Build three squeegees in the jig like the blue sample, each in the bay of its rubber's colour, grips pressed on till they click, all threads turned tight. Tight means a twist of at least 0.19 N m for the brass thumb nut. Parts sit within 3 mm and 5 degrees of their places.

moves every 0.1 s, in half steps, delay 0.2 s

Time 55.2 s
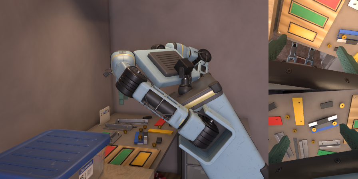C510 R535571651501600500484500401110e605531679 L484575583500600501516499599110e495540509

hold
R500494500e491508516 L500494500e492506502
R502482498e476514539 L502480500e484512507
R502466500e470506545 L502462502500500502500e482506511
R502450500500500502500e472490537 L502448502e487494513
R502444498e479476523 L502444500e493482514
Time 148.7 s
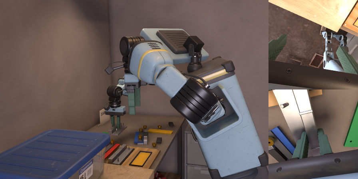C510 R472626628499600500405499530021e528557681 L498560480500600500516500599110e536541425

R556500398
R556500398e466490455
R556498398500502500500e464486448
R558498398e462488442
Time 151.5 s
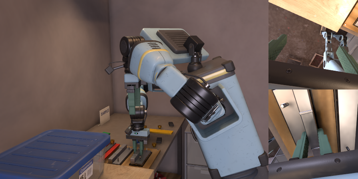C510 R502642572500600500405500532021e508563646 L498560480500600500516500599110e537541425

hold
hold
hold
R500502502502500500512
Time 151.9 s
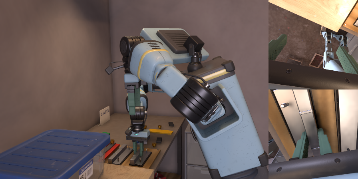C510 R501643572500600499405500532021e508564646 L498560480500600500516500599110e537541425

R500500500
hold
hold
hold
hold
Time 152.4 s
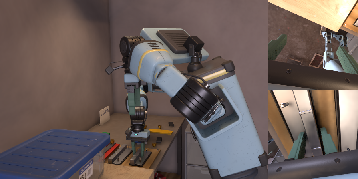C510 R501643572500600500405500533033e508564646 L498560480500600500516500599110e537541425

hold
R498468500
R500438500
R500428500
R502440500
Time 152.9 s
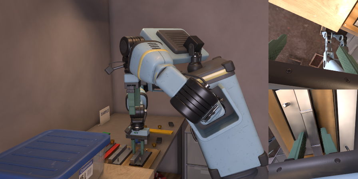C510 R501636572499600500405499533033e508560647 L498560480500600500516500599110e537541425

R500464498
hold
hold
hold
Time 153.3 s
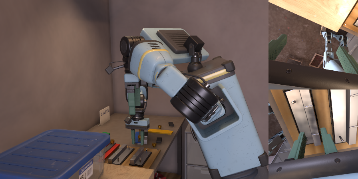C510 R501628572499600500405499532033e509556647 L498560480500600500516500599110e537541425

B499500504
B495500516
B490500533
B485500549
B482500560
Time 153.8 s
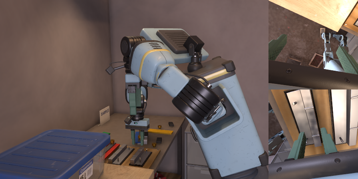C510 R502628569500600500404500530033e507556643 L501560478500600500513500599110e545541422

B480500566
B480500567
B482500562
B484499553
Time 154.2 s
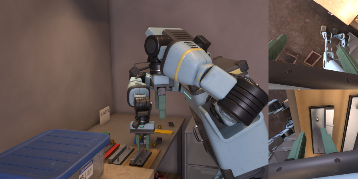C510 R510628552500600500401500512033e500556625 L526560462500600500495500600110e580541415

B488500539
B494500522
hold
hold
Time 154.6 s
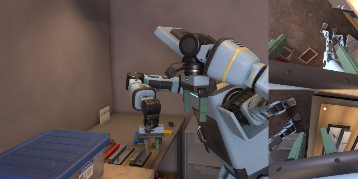C510 R518628540499600500400499497033e498556613 L547560453499600500480500598110e603541414

hold
hold
hold
R500500536500514500539
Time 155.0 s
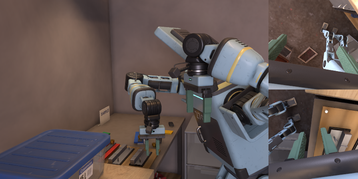C510 R517628539500600500400500497033e498556613 L546560453500600500480500598110e602541414

R497502574500528500500
R496504602500538500500
R495502616500544500500
R491502620500546500500e525494625
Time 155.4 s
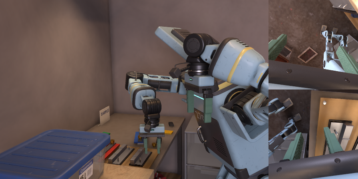C510 R517628549499600500401499510060e498555626 L546560452500600500480500598110e602541414

R487502618500546498500e537496626
R477504617500548498500e549502628
R467504617502548500500
R463504617502546500500
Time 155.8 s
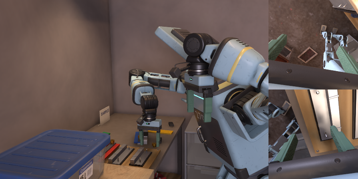C510 R515629575500600499410500544072e506555654 L547560453500600500480500598110e603541414

R465504615502546500500
R469502617500546500500
R479502617500544500500e594514592
R489504622502546500500
